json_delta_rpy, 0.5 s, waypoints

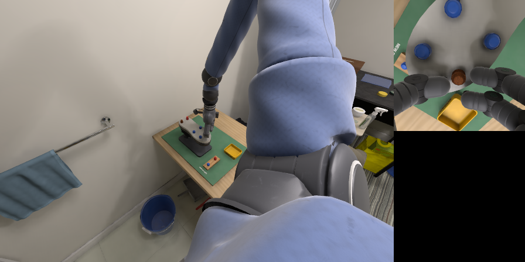R 504 -640 164, 0 0 -100, 45 -89 0, 17, tips 0 -22 159, 15 21 161, -15 13 158. Base. Head -50 44. Camera 108 -72 847, 46 -55 -70, -76 -65 0

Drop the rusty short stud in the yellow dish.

{"arm": {"position": {"x": 0.1, "y": 0.1, "z": 3.0}, "rotation": {"roll": 0.0, "pitch": 0.1, "yaw": -1.6}, "grip": 0.12, "thumb": {"thumb_x": 0.0, "thumb_y": 0.0, "thumb_z": 0.1}, "index": {"index_x": 0.0, "index_y": -1.4, "index_z": 0.0}, "middle": {"middle_x": 0.0, "middle_y": 5.7, "middle_z": 2.2}}, "base": {"forward": 0.5, "left": -0.1, "turn_left": 0.0}}
